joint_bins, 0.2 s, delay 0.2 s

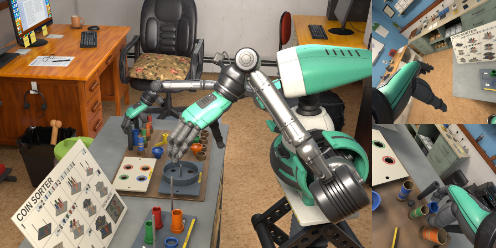R joints 71 71 -66 61 101 -54 -32, 566 -544 68, 0 0 -100, 97 23 0, 44, tips 15 17 125, 24 76 126, 6 76 125, -10 41 66, -21 39 60. L joints 140 64 -81 96 -92 110 -136, 425 331 481, 0 -1 -100, -96 -26 0, 96, tips 15 12 123, 21 -106 124, 4 -106 125, -13 -107 122, -28 -104 102. Torso joints 266. Base. Camera 548 1185 977, -10 -89 -45, -99 11 1

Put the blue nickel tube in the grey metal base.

128 128 128 128 128 128 128 80 128 129 128 128 126 128 128 126 128 128 128 128 128 128 128 128 128 128 128 128 128 128 255 128 128 128 128 128 128 128 128 128 128 128 128 128 128 128 128 128 128 128
